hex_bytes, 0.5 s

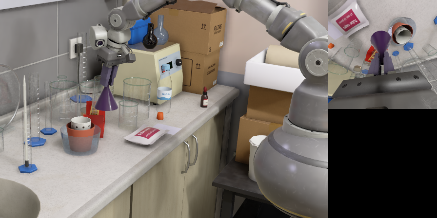R -158 475 1616, -21 96 17, -65 0 -76, 14. Camera 695, 2 33 94, 100 -6 0

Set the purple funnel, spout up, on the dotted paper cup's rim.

76CBD089F800800800E0B
